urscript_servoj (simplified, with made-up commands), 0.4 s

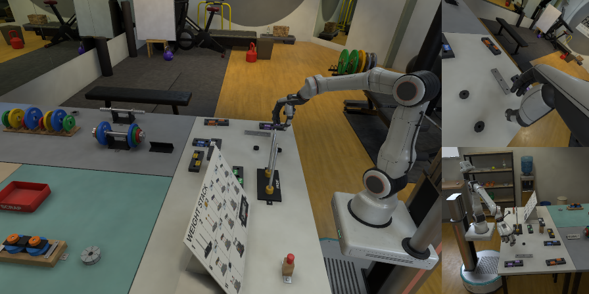R joints 50 -1 114 -7 35 -2, 446 -407 115, 8 7 -99, 55 -83 -2, 50, tips 21 31 177, 34 102 178, 9 102 178, -14 57 94, -30 56 85. Torso joints 408. Base. Camera 548 890 807, 14 -82 -56, -98 -18 3
servoj([0.8695, -0.0164, 1.9964, -0.1292, 0.6073, -0.0265])
rq_move(162)
set_thumb([0.021, 0.031, 0.177])
set_index([0.034, 0.102, 0.178])
set_middle([0.009, 0.102, 0.178])
set_ring([-0.014, 0.057, 0.094])
set_little([-0.030, 0.056, 0.085])
set_torso([0.408])
set_base([0.000, 0.000, 0.0000])

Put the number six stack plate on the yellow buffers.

servoj([0.8443, 0.1056, 1.8785, -0.6439, 0.6472, 0.5854])
set_index([0.034, 0.103, 0.178])
set_ring([-0.014, 0.057, 0.093])
